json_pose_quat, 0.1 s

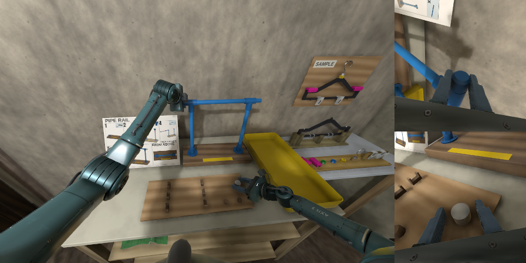R 498 -256 849, 67 58 -47, 66 -76 0, 52. L 736 -3 1193, 80 -27 -54, 56 -1 83, 28. Base. Head -6 34. Camera 117 -9 1443, 82 -9 -56, -10 -99 0
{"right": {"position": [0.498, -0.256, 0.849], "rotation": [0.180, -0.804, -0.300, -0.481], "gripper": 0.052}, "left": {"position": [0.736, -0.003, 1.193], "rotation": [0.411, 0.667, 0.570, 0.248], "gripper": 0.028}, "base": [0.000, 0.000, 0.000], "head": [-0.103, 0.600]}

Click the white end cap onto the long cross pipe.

{"right": {"gripper": 0.012}, "left": {"position": [0.736, -0.004, 1.193], "rotation": [0.414, 0.666, 0.571, 0.245], "gripper": 0.000}, "head": [-0.105, 0.600]}
